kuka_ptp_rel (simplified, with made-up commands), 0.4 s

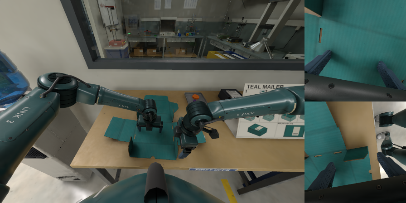R joints 99 40 -113 128 -100 67 0, 345 -112 94, 7 8 -99, -100 2 -7, 100. L joints 91 13 -118 90 -98 61 -100, 463 25 16, 14 0 -99, -3 -100 -1, 109. Torso joints 449. Base. Head 2 40. Camera 113 3 526, 77 2 -64, 3 -100 0

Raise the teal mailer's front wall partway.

R: PTP_REL {A1 -7.93, A2 -2.06, A3 -3.59, A4 -5.89, A5 -8.66, A6 -4.66, A7 1.00}
L: PTP_REL {A1 -0.98, A2 -0.37, A3 -0.38, A4 -1.05, A5 -0.47, A6 -0.61, A7 -0.25}
L: GRIP(110.0)
